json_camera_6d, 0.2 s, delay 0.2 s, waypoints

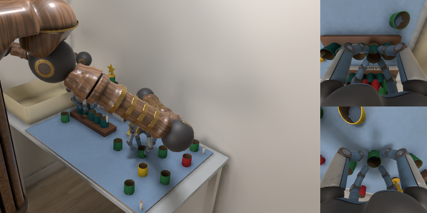R -86 200 1544, -7 86 50, -48 -47 74, 53, tips 0 -37 179, 37 0 179, 0 36 178, -37 0 178. L -415 0 1769, -7 87 49, -99 -1 -11, 41, tips 0 31 178, 30 0 178, 0 -30 178, -30 0 178. Base. Camera 1021, 7 -86 -50
{"right": {"position": [-0.086, 0.200, 1.544], "rotation": [-0.873, 0.191, -0.449, -0.483, -0.469, 0.740], "gripper": 0.053, "thumb": [0.000, -0.037, 0.179], "index": [0.037, 0.000, 0.179], "middle": [0.000, 0.036, 0.178], "ring": [-0.037, 0.000, 0.178]}, "left": {"position": [-0.415, 0.000, 1.769], "rotation": [0.092, 0.499, -0.862, -0.993, -0.013, -0.114], "gripper": 0.041, "thumb": [0.000, 0.031, 0.178], "index": [0.030, 0.000, 0.178], "middle": [0.000, -0.030, 0.178], "ring": [-0.030, 0.000, 0.178]}, "base": [0.000, 0.000, 0.000]}

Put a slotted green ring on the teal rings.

{"right": {"position": [-0.087, 0.210, 1.550], "rotation": [-0.873, 0.192, -0.448, -0.483, -0.471, 0.738], "gripper": 0.043, "thumb": [0.000, -0.031, 0.179], "index": [0.031, 0.000, 0.179], "middle": [0.000, 0.031, 0.178], "ring": [-0.032, 0.000, 0.178]}, "left": {"position": [-0.416, 0.012, 1.776], "rotation": [0.098, 0.506, -0.857, -0.993, -0.011, -0.119], "gripper": 0.043, "thumb": [0.000, 0.032, 0.178], "index": [0.032, 0.000, 0.178], "middle": [0.000, -0.031, 0.178], "ring": [-0.032, 0.000, 0.178]}, "base": [0.000, 0.000, 0.000]}
